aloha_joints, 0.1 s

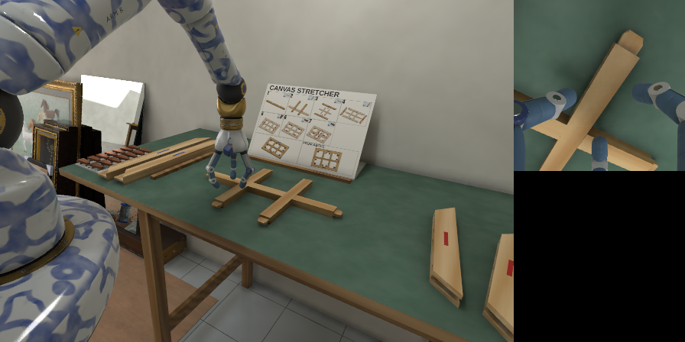R joints 23 51 6 86 -8 44 -82, 556 -177 53, -2 -1 -100, 37 93 -2, 64, tips 0 -34 146, 38 22 146, -37 22 147. Torso joints 589. Base. Camera -203 -356 404, 92 13 -38, 16 -99 3
[0.398, 0.883, 0.096, 1.508, -0.134, 0.773, -1.427, 0.45, 0.000, -0.034, 0.146, 0.038, 0.022, 0.146, -0.037, 0.022, 0.147, 0.589, 0.000, 0.000, 0.000]

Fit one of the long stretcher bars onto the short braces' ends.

[0.402, 0.847, 0.102, 1.506, -0.131, 0.815, -1.431, 0.45, 0.000, -0.035, 0.147, 0.038, 0.022, 0.146, -0.036, 0.021, 0.147, 0.589, 0.000, 0.000, 0.000]
